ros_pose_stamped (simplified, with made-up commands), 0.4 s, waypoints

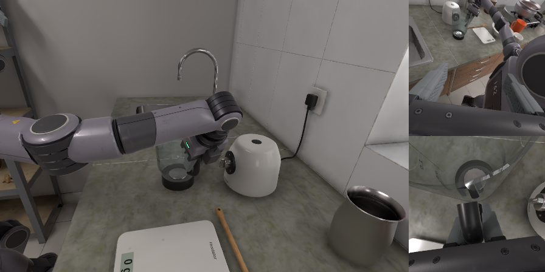R 393 -638 121, 21 45 -87, 90 -43 0, 22. L 275 62 439, 1 -88 -48, -98 -10 15, 94. Camera -16 -900 444, 78 44 -44, 52 -85 6
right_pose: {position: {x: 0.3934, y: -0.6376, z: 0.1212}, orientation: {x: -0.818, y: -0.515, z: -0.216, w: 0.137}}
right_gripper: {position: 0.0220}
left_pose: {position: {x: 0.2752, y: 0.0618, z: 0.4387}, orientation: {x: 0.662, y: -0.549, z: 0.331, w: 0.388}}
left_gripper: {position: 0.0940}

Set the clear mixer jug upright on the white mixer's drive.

right_pose: {position: {x: 0.3770, y: -0.6313, z: 0.2478}, orientation: {x: -0.910, y: -0.308, z: -0.262, w: 0.093}}
right_gripper: {position: 0.0002}
left_pose: {position: {x: 0.2744, y: 0.0630, z: 0.4389}, orientation: {x: 0.662, y: -0.549, z: 0.331, w: 0.388}}
